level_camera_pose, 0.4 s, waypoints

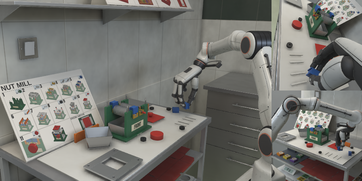R 265 436 1345, 2 100 -1, -95 2 -32, 16, tips 21 47 176, 34 84 178, 9 86 178, -13 58 84, -30 57 76. Base. Camera 530, 0 27 96, 100 -2 0
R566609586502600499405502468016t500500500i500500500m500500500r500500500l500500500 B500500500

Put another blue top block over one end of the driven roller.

R546596571505600499400505494001t502518495i498490497m499492496r499501497l500501497
